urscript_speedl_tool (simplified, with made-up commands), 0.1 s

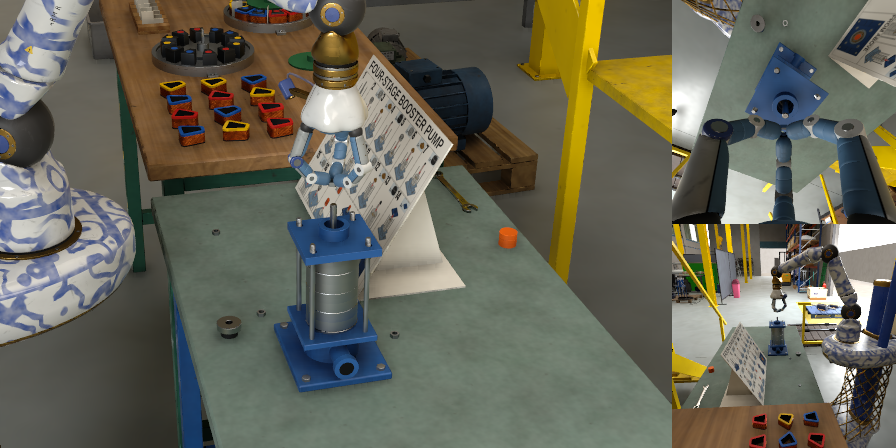R 7 672 1382, 0 100 0, 95 0 30, 8, tips 0 -12 132, 10 6 132, -10 6 131. Base. Camera 958, 1 47 88, 100 -2 0

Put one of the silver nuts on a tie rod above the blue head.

speedl(in_tool([0.000, 0.000, 0.000, 0.00, 0.00, 0.00]), a=5)
rq_move(255)
set_thumb([0.000, 0.000, 0.000])
set_index([0.000, 0.000, 0.000])
set_middle([0.000, 0.000, 0.000])
set_base([0.000, 0.000, 0.00])
